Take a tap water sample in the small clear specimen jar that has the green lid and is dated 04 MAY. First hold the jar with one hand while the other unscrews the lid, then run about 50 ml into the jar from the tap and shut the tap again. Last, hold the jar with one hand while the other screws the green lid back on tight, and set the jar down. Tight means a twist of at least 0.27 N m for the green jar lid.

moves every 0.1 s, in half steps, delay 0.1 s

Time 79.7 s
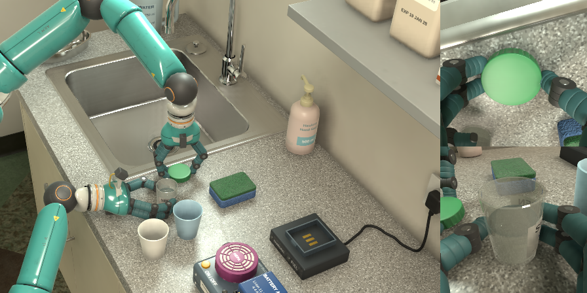C539 R481766535594521529529500404038t500472645i512527646m488528646e410779450 L488768562500600500598500520046t500531645i512469646m488468646e437683609

L495442493
R497498503 L494432486500496500500
R499498507 L494432480500488500500
R498496514 L490446475500468500500e492482488
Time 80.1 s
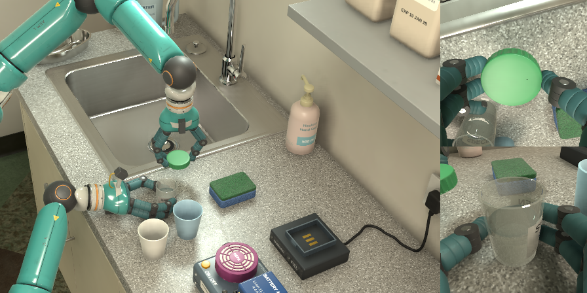C539 R481766536594521529529500404038t500472645i512527646m488528646e410779451 L487754559500600500597500524046t500531645i512469646m488468646e434679608

R497496519 L488464472501446501500e500492489
R495498523 L486482471500426500500e504496487
R497500524 L487494469500410500500e508500488
R497502521 L487500467499404501500e508500486
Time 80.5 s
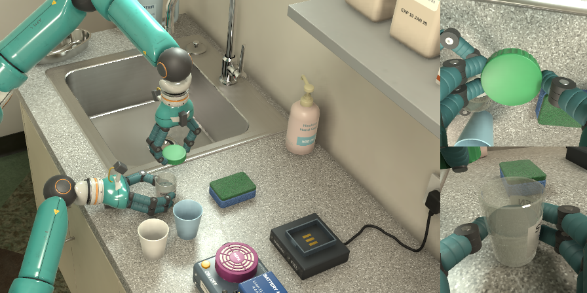C539 R480765541594521528529500404038t500472645i512527646m488528646e411779455 L484749552500600501566499575046t500531645i512469646m488468646e434678606

R495502520 L487502467499404501500e508500486
R496506513 L487504469500404500500e509506490
R499502507 L489502471499410499500e508502488
L489508476499428501500e504496487
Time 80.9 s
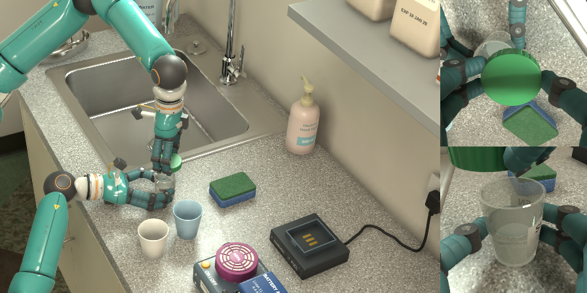C539 R480766543594521528529500404038t500472645i512527646m488528646e411779458 L482750546500600501512499599046t500531645i512469646m488468646e436678603

L494512483499448501500e501494487
L497514492500472500500e501498493
L498510496500490500500
L500506500
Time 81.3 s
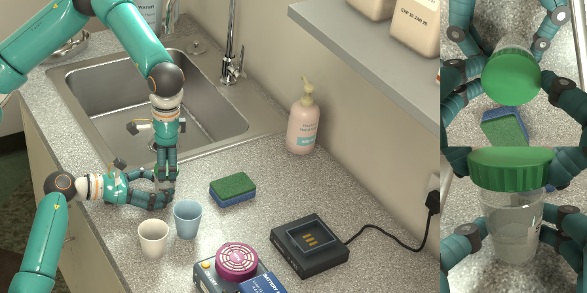C539 R480766543594521529529500404038t500472645i512527646m488528646e411779458 L481752543500600500487500599046t500531645i512469646m488468646e436677601

hold
hold
hold
L499502499
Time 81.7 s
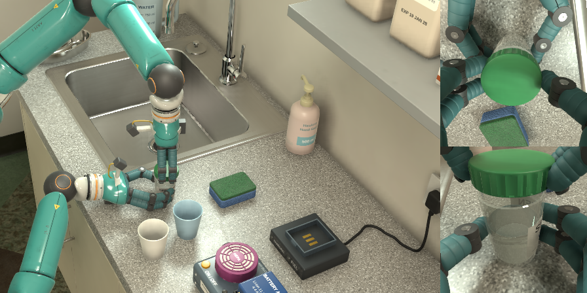C539 R480766543594521529529500404038t500472645i512527646m488528646e411779458 L481752543499600500487500599046t500531645i512469646m488468646e437677601

L497504497
L497510497
L499516499
L500514500
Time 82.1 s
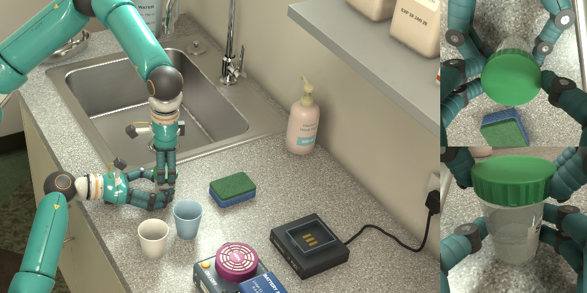C539 R480766543594521529529500404038t500472645i512527646m488528646e411779458 L480754543499600500487500599046t500531645i512469646m488468646e437678601

L500510500
hold
L500508500500498500500
hold
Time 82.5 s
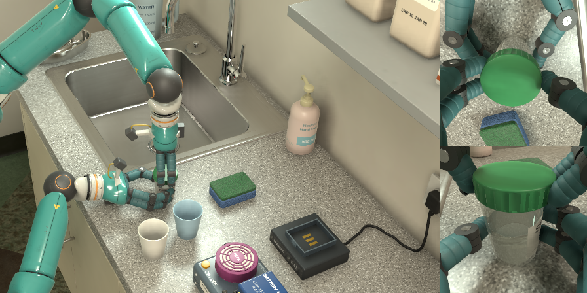C539 R480766543594521529529500404038t500472645i512527646m488528646e411779458 L480755543500600501487499599045t500531644i512469646m488467646e437678600

hold
hold
L501504501
L500502503
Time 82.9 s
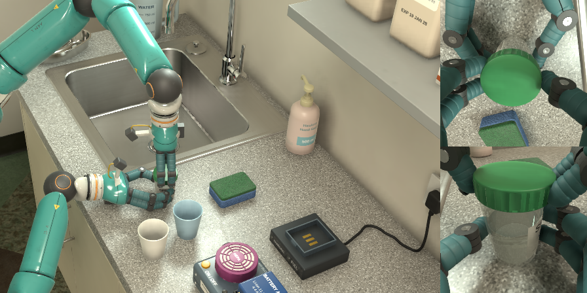C539 R480766543594521529529500404038t500472645i512527646m488528646e411779458 L480755543500600501486499599045t500531644i512469646m488467646e437678600

L500502503
L500504503
L502506504
L502508504
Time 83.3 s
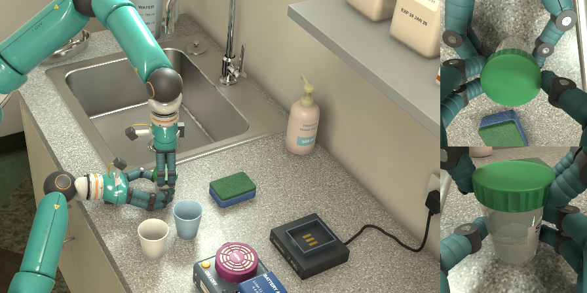C539 R480766543594521529529500404038t500472645i512527646m488528646e411779458 L480755543500600501486499599045t500530644i512469646m488467646e437678601

Lt500478494i500520495
L500504500
hold
hold
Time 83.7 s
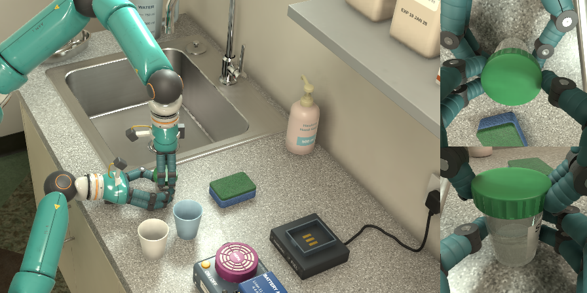C539 R480766543594521529529500404038t500472645i512527646m488528646e411779458 L480756544500600500486500599045t500531645i512469646m488468646e437678601

hold
L501500501500510500500
L500502500500524500500
L500502500500540500500
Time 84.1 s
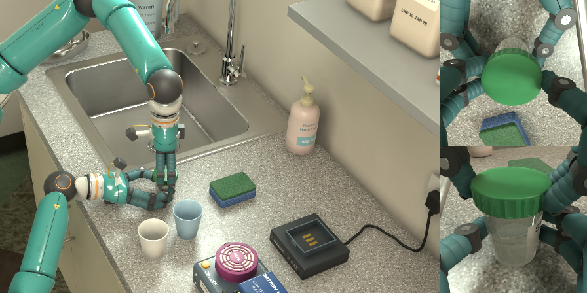C539 R480766543594521529529500404038t500472645i512527646m488528646e411779458 L480756544500600500498500600045t500531645i512469646m488468646e437678601

L500502500500554500500
L500502500500566500500e506514508
L500502500500576500500
L500502500501588499500
